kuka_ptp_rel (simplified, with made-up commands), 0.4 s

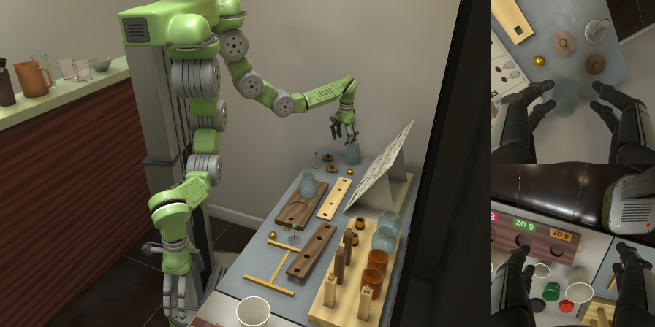R joints 87 -28 59 81 120 148 -57, 105 -533 147, -1 0 -100, 0 100 0, 126, tips 18 -74 147, 18 74 147, -18 74 147, -18 -74 147. L joints 28 20 20 61 135 126 60, 530 429 96, -1 0 -100, -68 74 1, 57, tips 18 36 147, 18 -36 147, -18 -36 147, -18 37 147. Torso joints 736. Base. Camera 420 -1113 878, -19 84 -51, 98 19 -6

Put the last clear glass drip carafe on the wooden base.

R: PTP_REL {A1 -0.30, A2 0.35, A3 -0.24, A4 -0.24, A5 -0.04, A6 -0.10, A7 0.33}
L: PTP_REL {A1 -0.21, A2 0.32, A3 -0.24, A4 -0.31, A5 0.03, A6 -0.24, A7 0.34}
L: GRIP(57.2)
SET_base({forward 11.6, left -4.0, turn_left -0.10})
